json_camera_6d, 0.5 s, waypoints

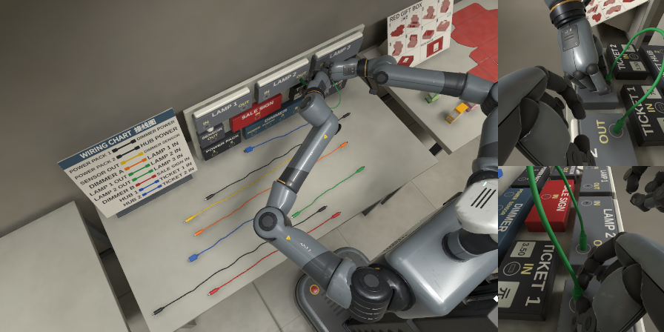R 280 -354 1297, -46 -34 82, -88 27 -38, 0, tips 15 35 108, 25 56 109, 6 45 63, -13 42 57. L 202 -282 1188, -38 -33 87, -76 65 -8, 9, tips 17 -29 107, 25 -64 109, 6 -44 75, -13 -40 67. Base. Camera 1279, 0 -43 -90
{"right": {"position": [0.280, -0.354, 1.297], "rotation": [0.091, 0.902, 0.423, -0.884, 0.268, -0.382], "gripper": 0.000, "thumb": [0.015, 0.035, 0.108], "index": [0.025, 0.056, 0.109], "middle": [0.006, 0.045, 0.063], "ring": [-0.013, 0.042, 0.057]}, "left": {"position": [0.202, -0.282, 1.188], "rotation": [0.535, 0.686, 0.493, -0.756, 0.649, -0.084], "gripper": 0.009, "thumb": [0.017, -0.029, 0.107], "index": [0.025, -0.064, 0.109], "middle": [0.006, -0.044, 0.075], "ring": [-0.013, -0.040, 0.067]}, "base": [0.000, 0.000, 0.000]}

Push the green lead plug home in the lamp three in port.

{"right": {"position": [0.276, -0.360, 1.299], "rotation": [0.087, 0.901, 0.426, -0.885, 0.267, -0.383], "gripper": 0.000, "thumb": [0.022, 0.058, 0.092], "index": [0.023, 0.034, 0.092], "middle": [0.006, 0.045, 0.063], "ring": [-0.013, 0.043, 0.057]}, "left": {"position": [0.201, -0.282, 1.189], "rotation": [0.536, 0.687, 0.491, -0.756, 0.649, -0.084], "gripper": 0.009, "thumb": [0.017, -0.028, 0.107], "index": [0.026, -0.064, 0.109], "middle": [0.006, -0.044, 0.075], "ring": [-0.013, -0.040, 0.066]}, "base": [0.000, 0.000, 0.001]}
